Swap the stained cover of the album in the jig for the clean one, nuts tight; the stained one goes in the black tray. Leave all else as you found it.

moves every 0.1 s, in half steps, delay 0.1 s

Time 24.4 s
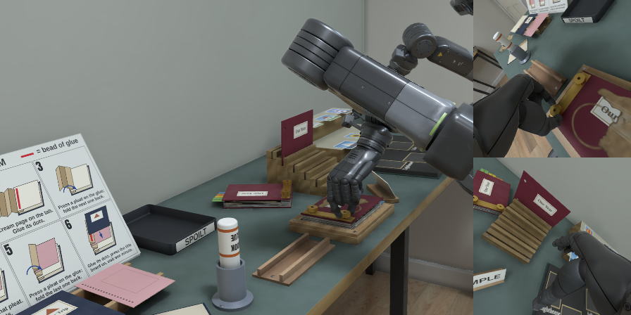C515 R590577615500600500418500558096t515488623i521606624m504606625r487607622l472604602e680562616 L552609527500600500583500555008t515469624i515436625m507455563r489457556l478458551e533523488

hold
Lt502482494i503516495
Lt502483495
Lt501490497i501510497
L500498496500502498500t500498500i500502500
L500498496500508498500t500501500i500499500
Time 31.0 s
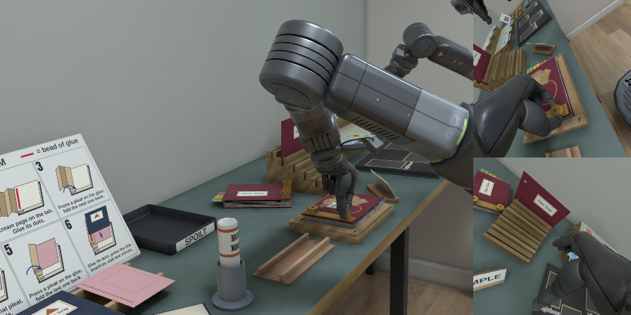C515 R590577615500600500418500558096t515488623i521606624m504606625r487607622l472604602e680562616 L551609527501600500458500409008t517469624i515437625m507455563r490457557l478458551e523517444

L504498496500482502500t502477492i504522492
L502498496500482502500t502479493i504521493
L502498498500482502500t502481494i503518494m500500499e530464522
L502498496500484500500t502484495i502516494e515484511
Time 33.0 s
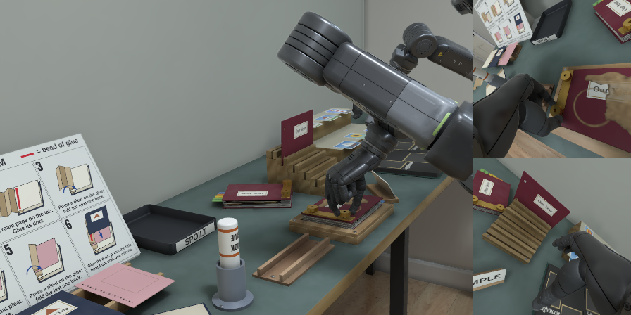C515 R590577615500600500418500558096t515488623i521606624m504606625r487607622l472604602e680562616 L551609527500600501596500526008t516470624i515437625m507455562r489457556l478458551e532521485

L502498496498448498500t502482494i503518494
L502498496498468498500i503517494
hold
L502498496500496500500t501483495i503516495
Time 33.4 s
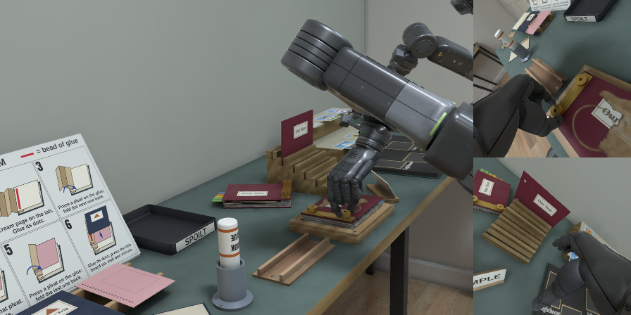C515 R590577615500600500418500558096t515488623i521606624m504606625r487607622l472604602e680562616 L552609527500600500582500557008t516470624i515437625m507455562r489457556l478458551e533523488

Lt501484495
hold
L500498498t500487497i501513496
L500498498500502500500t500495499i500505499
L500498498500506500500t500501500i500499500
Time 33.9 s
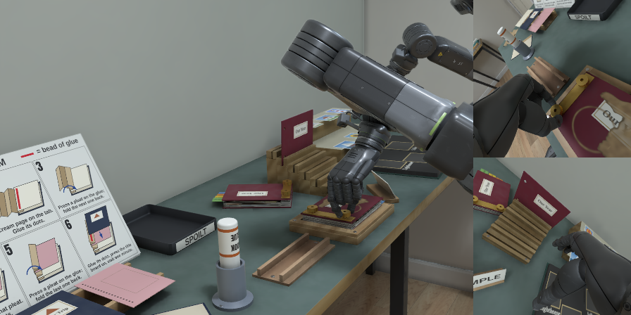C515 R590577615500600500418500558096t515488623i521606624m504606625r487607622l472604602e680562616 L551609527500600500582500557009t516470624i515437625m507455562r489457556l478458551e533523488

L500498498500512500500i501499500
L500498498500520500500t500501500i500498500e504490496
L500498498500540500500t500502500i500498500
L500498496500564500500t500505500i500495500m500500501r500500501l500500501
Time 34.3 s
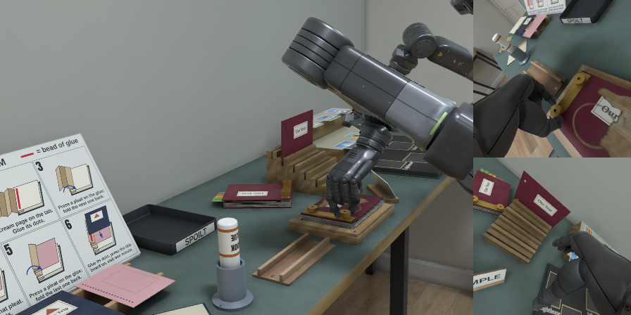C515 R590577615500600500418500558096t515488623i521606624m504606625r487607622l472604602e680562616 L551609527500600500591500542013t516472624i516434625m507455562r489457556l478458551e533521486

L500498496502584500500t500505500m500501506r500500503l501502503
L500498496502596500500t499503500m500502507r500501504l501503504e476488442
L502498498500604500500i499499500m500502507r500502506l500501504
L502498498500604500500m499500506l500501503e466500414
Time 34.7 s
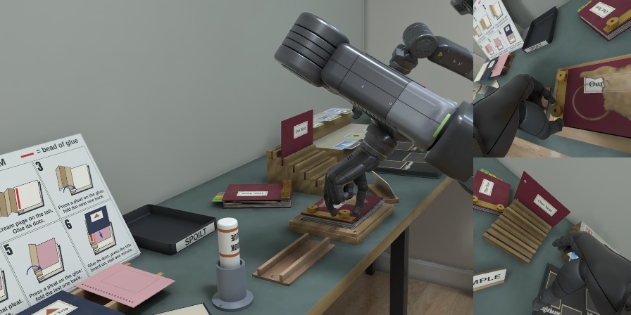C515 R590577615500600500418500558096t515488623i521606624m504606625r487607622l472604602e680562616 L551609527500600500599500484018t516477624i516430625m507457568r490458560l478460554e529519478

L500498498502604500500r500499503
L500498496502604500500r500500502l501500502e464518386
L500500496500604500500m500499502r500500502l501500502
L500498498500600500500e487514405
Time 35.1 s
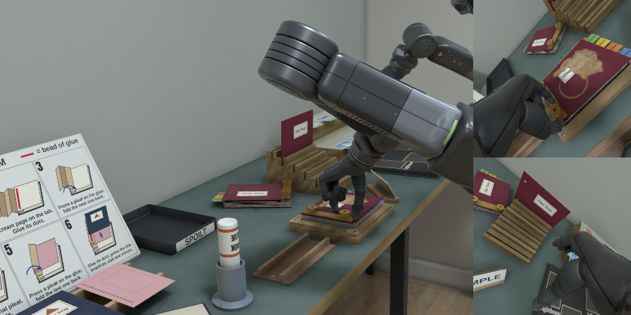C515 R590577615500600500418500558096t515488623i521606624m504606625r487607622l472604602e680562616 L552609527500600499550499413019t515477624i515429626m506457573r490459565l479461558e520522451

L500498498502582500500m500500501r500501501l500500502
L500498500502562498500r500501501e507488463
L500498500500552498500
L500498498500550500500e531448510
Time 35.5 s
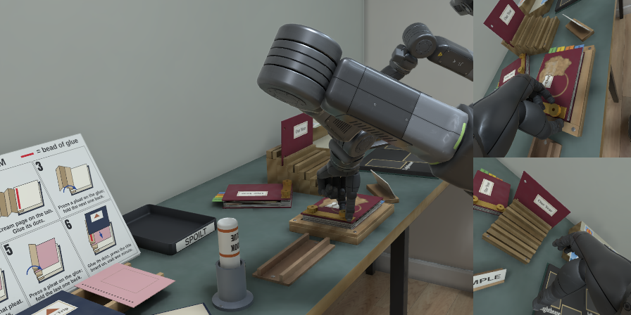C515 R590577615500600500419500558096t515488623i521606624m504606625r487607622l472604602e680562616 L552609527500600499499499400019t515477624i515429625m506457574r490460566l478461560e521520442

L498496498502546500500e525458512
L498496500502540500500e494508494
L500498500502538500500
L500500496500538500500e456586471
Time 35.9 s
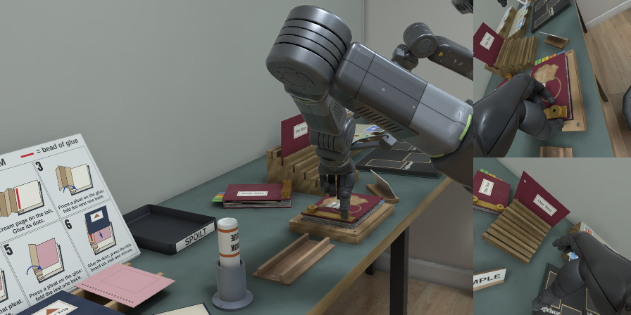C515 R590577615500600500418500558096t515488623i521606624m504606625r487607622l472604602e680562616 L552609527500600500472500404019t515477624i515429625m506457574r490460566l478461560e523517443

L500498496500538500500e460588475
L500498498500542500500e465590487
L502498498500562500500e466604501
L500500496500584500500
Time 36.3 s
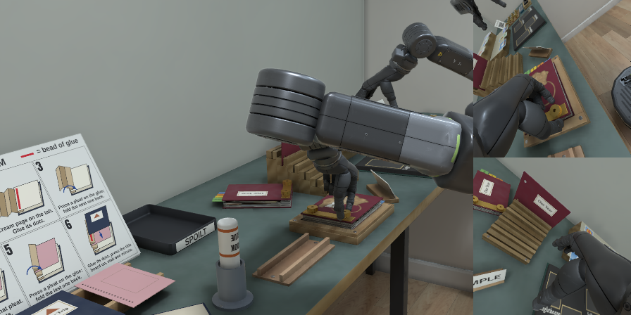C515 R590577615500600500418500558096t515488623i521606624m504606625r487607622l472604602e680562616 L552608527500600499437500422019t515477624i515429625m506457574r490460566l478461560e513541438

L498502498502598500500
L500498500502602500500e491540573
L504498498500606500500
L504498498500606502500e507514596
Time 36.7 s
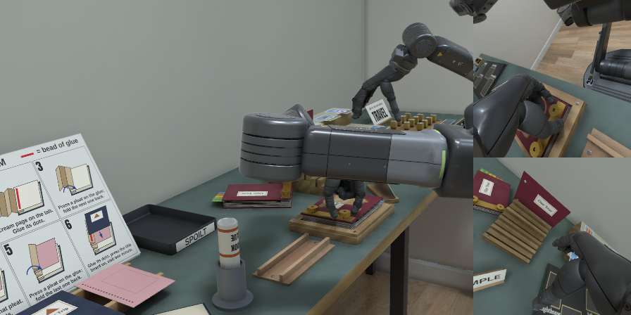C515 R590577615500600500418500558096t515488623i521606624m504606625r487607622l472604602e680562616 L551609527501600500401501486019t515477624i515429625m506457574r490460566l478461560e511552453

L502498498500606502500
L500498498500606502500e521498593
L500500498500606500500e527486588
L500500496500606502500
